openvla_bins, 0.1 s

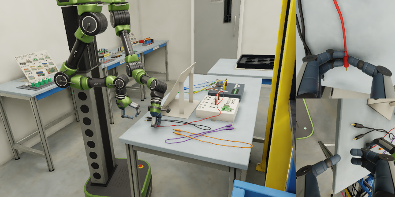R -77 114 1406, 59 79 19, 78 -49 -38, 21, tips 0 -20 130, 12 18 131, -12 18 130. L 45 166 1352, 3 91 40, -30 39 -87, 5, tips 0 12 127, 12 -10 130, -12 -9 130. Base. Camera 1505, -7 -93 -36

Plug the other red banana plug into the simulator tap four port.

128 128 128 128 128 128 42 128 128 128 128 128 128 128 128 128 126 120 120 129 130 128 0 128 128 128 128 128 128 128 128 128 128 128 128
